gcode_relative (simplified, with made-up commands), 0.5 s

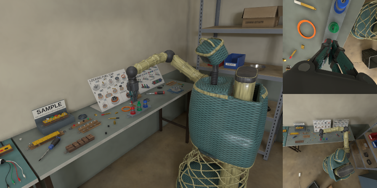R 616 132 125, 0 0 -100, -98 21 0, 4. Base. Camera -155 1228 735, 49 -78 -39, -85 -52 -6

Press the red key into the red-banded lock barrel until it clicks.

G91 G1 X1.3 Y2.9 Z-10.6 A0.0 B0.0 C0.3 S0.0
